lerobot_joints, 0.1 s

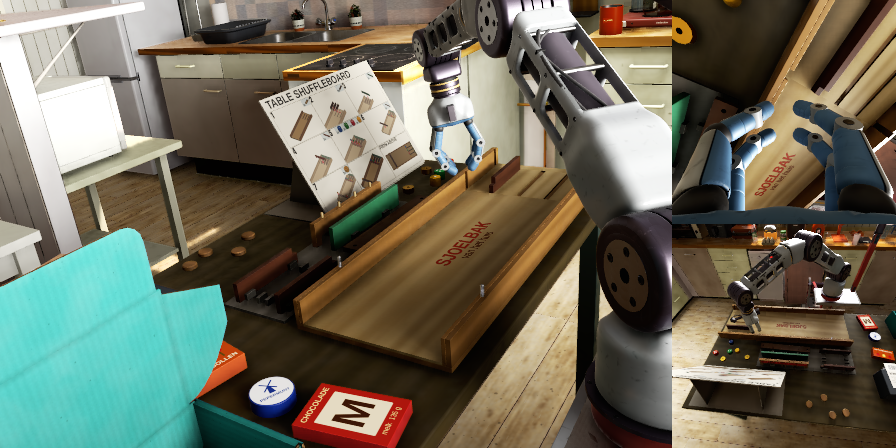R joints 45 52 56 -7 78 107, 778 -514 92, -16 -1 -99, -85 -51 14, 20, tips 18 -18 146, 18 18 146, -18 18 147, -18 -18 147. Torso joints 362. Base. Camera 223 691 543, 55 -74 -39, -82 -55 -12
{"j1.pos": 44.5, "j2.pos": 52.3, "j3.pos": 56.2, "j4.pos": -7.1, "j5.pos": 78.0, "j6.pos": 106.7, "grip.pos": 16, "thumb_x.pos": 18.5, "thumb_y.pos": -18.3, "thumb_z.pos": 146.3, "index_x.pos": 18.4, "index_y.pos": 17.9, "index_z.pos": 146.3, "middle_x.pos": -18.4, "middle_y.pos": 18.3, "middle_z.pos": 146.6, "ring_x.pos": -18.4, "ring_y.pos": -18.3, "ring_z.pos": 146.6, "t1.pos": 362.5, "forward.pos": 0.0, "left.pos": 0.0, "turn_left.pos": 0.0}

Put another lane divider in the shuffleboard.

{"j1.pos": 39.6, "j2.pos": 47.2, "j3.pos": 65.6, "j4.pos": -5.3, "j5.pos": 73.1, "j6.pos": 86.7, "grip.pos": 16, "thumb_x.pos": 18.4, "thumb_y.pos": -17.9, "thumb_z.pos": 146.1, "index_x.pos": 18.4, "index_y.pos": 18.0, "index_z.pos": 146.1, "middle_x.pos": -18.4, "middle_y.pos": 18.4, "middle_z.pos": 146.6, "ring_x.pos": -18.4, "ring_y.pos": -18.4, "ring_z.pos": 146.6, "t1.pos": 362.5, "forward.pos": 0.0, "left.pos": 0.0, "turn_left.pos": 0.0}
